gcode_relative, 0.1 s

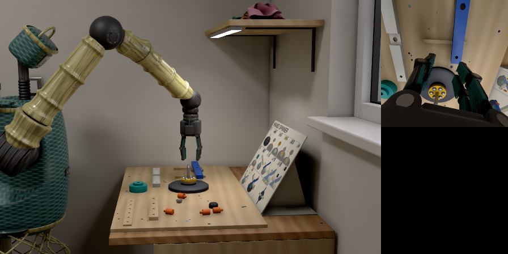R 676 148 120, 0 -1 -100, 99 -16 0, 47. Camera 697 -1839 519, -1 99 -14, 100 1 -1

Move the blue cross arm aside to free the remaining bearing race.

G91 G1 X3.1 Y21.4 Z-7.3 A-0.2 B0.4 C1.8 S47.1
